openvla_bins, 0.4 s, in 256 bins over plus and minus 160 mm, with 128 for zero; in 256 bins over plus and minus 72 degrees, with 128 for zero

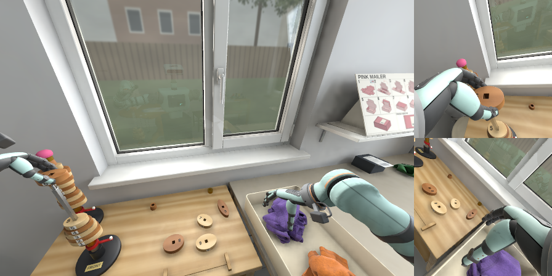R 222 241 436, -18 92 34, -46 -38 80, 77, tips 12 -5 105, 18 84 105, 4 84 105. L -411 97 364, 37 64 68, 68 31 -67, 45, tips 12 -11 104, 18 -67 105, 4 -70 105. Base. Head 3 18. Camera 629, -1 -90 -43

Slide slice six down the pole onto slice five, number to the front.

128 128 128 128 128 128 243 128 128 128 128 128 128 128 128 128 128 137 125 128 128 129 95 128 128 128 128 128 128 128 128 128 128 128 128 128 128
